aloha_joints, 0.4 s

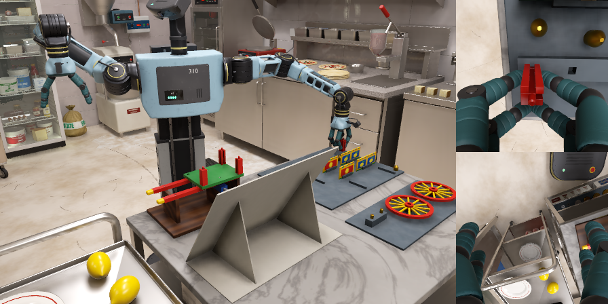R joints 44 132 -20 125 -48 97 104, 262 -393 365, 0 0 -100, 0 100 0, 112, tips 19 -66 131, 19 66 131, -19 66 131, -19 -66 131. L joints 92 126 -112 90 -91 69 -103, 144 663 43, 0 0 -100, 38 -93 0, 12, tips 18 14 130, 19 -14 130, -19 -6 127, -19 5 127. Torso joints 718. Base. Camera 1523 -227 645, -90 25 -37, 28 96 -2
[1.600, 2.204, -1.955, 1.575, -1.594, 1.206, -1.803, 0.10, 0.018, 0.014, 0.130, 0.019, -0.014, 0.130, -0.019, -0.006, 0.127, -0.019, 0.005, 0.127, 0.775, 2.299, -0.346, 2.180, -0.838, 1.691, 1.816, 1.00, 0.019, -0.066, 0.131, 0.019, 0.066, 0.131, -0.019, 0.066, 0.131, -0.019, -0.066, 0.131, 0.718, 0.000, 0.000, 0.000]

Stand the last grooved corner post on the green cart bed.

[1.545, 2.263, -1.753, 1.772, -1.601, 1.373, -1.599, 0.00, 0.018, -0.001, 0.124, 0.019, 0.009, 0.119, -0.019, 0.008, 0.121, -0.019, -0.008, 0.121, 0.774, 2.298, -0.347, 2.180, -0.838, 1.690, 1.816, 1.00, 0.019, -0.066, 0.131, 0.019, 0.066, 0.131, -0.019, 0.066, 0.131, -0.019, -0.066, 0.131, 0.718, 0.000, 0.000, 0.000]
